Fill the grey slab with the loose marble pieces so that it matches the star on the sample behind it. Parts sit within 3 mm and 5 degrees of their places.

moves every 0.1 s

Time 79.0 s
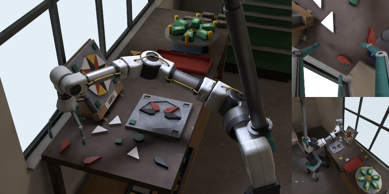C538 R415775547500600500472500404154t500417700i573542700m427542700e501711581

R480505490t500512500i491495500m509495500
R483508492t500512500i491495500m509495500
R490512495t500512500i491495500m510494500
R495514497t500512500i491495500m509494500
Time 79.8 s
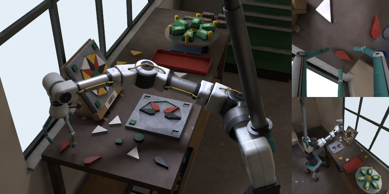C538 R408780544500600500472500404097t500449700i550528700m451529700e497715572

Rt500512500i490494500m510494500
Rt500512500i490494500m510494500
Rt500505500i489494500m510494500
Rt500505500i489494500m510494500
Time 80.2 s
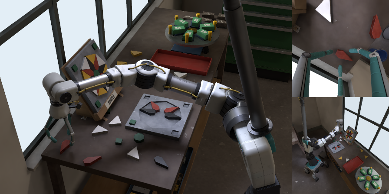C538 R408780544500600500472500404063t500465700i535520700m466520700e497715572

Rt500505499i495498499m505497499
Rt500502500i498499500m502499500
Rt500502500i497498500m503498500
Rt500505499i491495498m508495498
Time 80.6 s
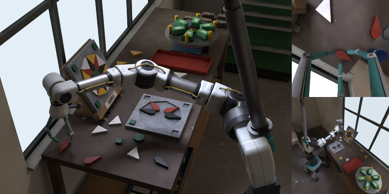C538 R408780544500600500472500404053t500468699i529517700m471517699e497715572

Rt500499500i499499500m501500500
Rt500498501
Rt500497501i504502501
hold
